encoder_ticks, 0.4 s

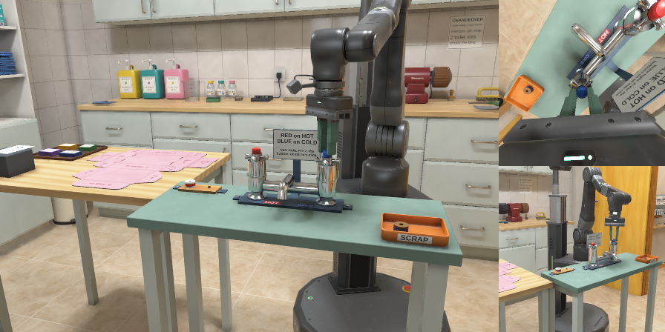R joints 34 19 87 0 74 35, 375 -293 962, 1 0 -100, -93 -36 -1, 21. Torso joints 328. Camera 1239 -562 1175, -96 10 -27, 11 99 -3
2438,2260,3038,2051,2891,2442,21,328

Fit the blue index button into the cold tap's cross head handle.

2439,2272,3055,2050,2862,2441,13,328
